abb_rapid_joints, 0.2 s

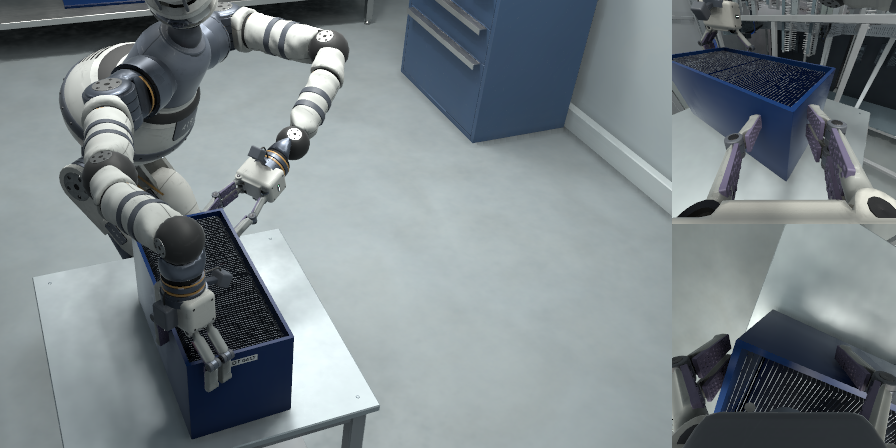R joints 129 61 97 34 78 99 -98, 456 -617 789, 5 -5 -100, -94 33 -6, 120. L joints 127 -4 69 88 23 -11 74, 339 -293 803, -17 -94 -30, -98 17 3, 58. Torso joints 312. Camera 942 -1359 1733, -27 75 -60, 92 38 6
T_ROB_R: MoveAbsJ [129.3,60.7,97.3,34.5,78.3,98.6,-97.7], vmax, fine, tool0;
T_ROB_R: g_MoveTo 120.0;
T_ROB_L: MoveAbsJ [127.3,-3.8,69.4,88.0,22.6,-11.3,74.0], vmax, fine, tool0;
T_ROB_L: g_MoveTo 57.7;
Set_torso [312.4];

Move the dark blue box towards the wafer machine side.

T_ROB_R: MoveAbsJ [128.9,62.0,97.5,37.3,78.4,97.6,-96.2], vmax, fine, tool0;
T_ROB_L: MoveAbsJ [114.1,-4.7,74.6,82.2,21.1,-13.4,68.8], vmax, fine, tool0;
T_ROB_L: g_MoveTo 97.6;
